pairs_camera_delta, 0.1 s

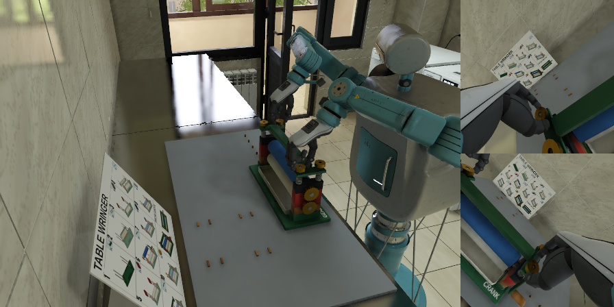R 176 -119 1197, 2 87 50, -93 19 -30, 16, tips 15 25 124, 16 68 125, 7 43 74. L 193 32 933, 2 87 50, 94 -19 29, 15, tips 15 -25 124, 15 -68 125, 7 -43 74. Base. Camera 713, -2 -87 -50

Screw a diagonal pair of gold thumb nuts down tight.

R: position x=+0 y=+1 z=+0 rotation rx=+0.4 ry=+15.7 rz=+8.5 grip=-7 thumb thumb_x=+1 thumb_y=+7 thumb_z=-1 index index_x=+0 index_y=-6 index_z=-1 middle middle_x=+0 middle_y=+0 middle_z=-1 | L: position x=+0 y=+1 z=+0 rotation rx=+0.4 ry=+15.6 rz=+8.7 grip=-15 thumb thumb_x=+1 thumb_y=-13 thumb_z=-3 index index_x=+2 index_y=+13 index_z=-4 middle middle_x=+0 middle_y=+0 middle_z=-3
